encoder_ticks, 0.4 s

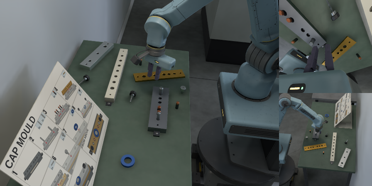R joints -40 25 -29 113 13 50 100, 493 153 94, 5 11 -99, 88 -47 -1, 20. Torso joints 294. Camera 470 983 724, 6 -75 -66, -99 -12 5
1593,2331,1716,3339,2193,2616,3183,20,294

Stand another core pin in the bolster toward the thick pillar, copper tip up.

1734,2346,1698,3322,2224,2635,3090,20,294
